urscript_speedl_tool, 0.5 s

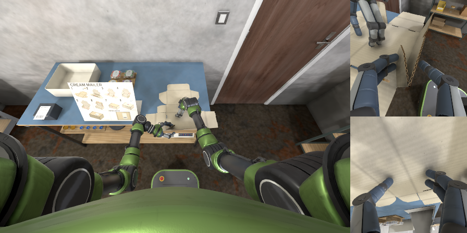R 27 874 519, -37 93 2, -18 -5 -98, 67, tips 0 -42 146, 12 43 146, -12 42 147. L -23 852 351, 80 53 29, 34 0 -94, 43, tips 0 30 146, 12 -28 147, -12 -33 146. Base. Head 0 62. Camera 1696, 0 88 47, 100 0 0

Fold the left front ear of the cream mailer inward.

speedl(in_tool([0.000, 0.000, 0.000, 0.00, 0.00, 0.00]), a=5) # right
rq_move(96) # right
set_thumb([0.000, -0.004, -0.001]) # right
set_index([0.000, 0.000, 0.000]) # right
set_middle([0.000, 0.000, 0.000]) # right
speedl(in_tool([0.017, -0.010, -0.025, 0.11, -0.29, 0.18]), a=5) # left
rq_move(165) # left
set_thumb([0.000, 0.000, 0.000]) # left
set_index([0.000, 0.000, 0.000]) # left
set_middle([0.000, 0.014, 0.001]) # left
set_base([0.000, 0.000, 0.000])
set_head([0.00, 0.00])
